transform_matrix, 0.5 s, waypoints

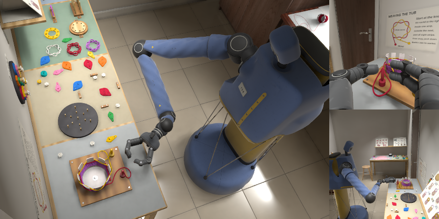R 784 -21 119, 93 36 -1, 36 -93 0, 24, tips 0 -24 159, 15 23 160, -15 23 160. Base. Camera 1092 485 1661, -33 -39 -86, -88 47 13
matrix: 0.009 0.362 0.932 0.784 0.000 -0.932 0.363 -0.021 1.000 -0.003 -0.008 0.119; gripper: 0.024; thumb: 0.000 -0.024 0.159; index: 0.015 0.023 0.160; middle: -0.015 0.023 0.160
base: 0.000 0.000 0.000

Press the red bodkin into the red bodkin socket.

matrix: 0.006 0.361 0.932 0.775 -0.002 -0.932 0.361 -0.024 1.000 -0.004 -0.005 0.143; thumb: 0.000 -0.024 0.158
